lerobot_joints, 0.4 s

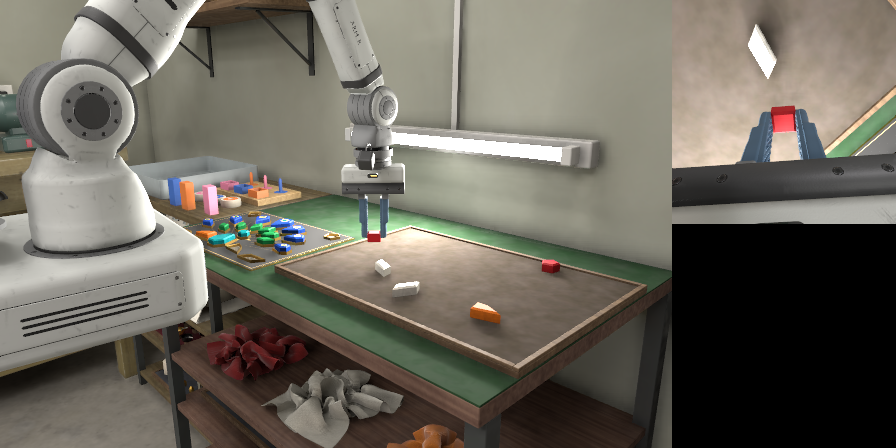R joints -6 39 114 -1 27 -44, 539 48 67, 0 -1 -100, -77 64 0, 23. Torso joints 508. Base. Camera -53 -733 355, 53 81 -27, 83 -55 -3
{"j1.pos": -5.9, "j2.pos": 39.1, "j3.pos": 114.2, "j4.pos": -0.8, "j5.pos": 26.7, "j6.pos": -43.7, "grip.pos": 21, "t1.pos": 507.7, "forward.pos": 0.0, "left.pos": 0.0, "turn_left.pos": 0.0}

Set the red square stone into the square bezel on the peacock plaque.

{"j1.pos": -18.5, "j2.pos": 40.3, "j3.pos": 111.0, "j4.pos": -0.2, "j5.pos": 28.4, "j6.pos": -32.6, "grip.pos": 12, "t1.pos": 507.7, "forward.pos": 0.1, "left.pos": 0.0, "turn_left.pos": 0.0}
